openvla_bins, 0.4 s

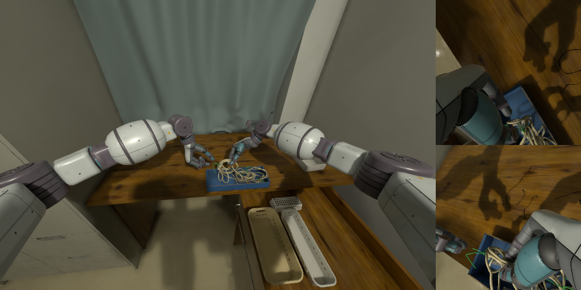R 71 94 786, -52 82 -25, -37 5 93, 0, tips 22 46 154, 27 64 155, 9 56 79. L -46 84 753, 80 43 41, 58 -71 -39, 9, tips 21 -37 153, 24 -79 155, 8 -54 93. Base. Head 0 36. Camera 751, 0 -81 -58

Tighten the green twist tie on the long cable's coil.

128 128 128 128 128 128 0 128 128 128 128 128 128 128 128 128 139 134 134 138 134 133 20 128 128 128 128 128 128 128 128 128 128 128 128 128 128
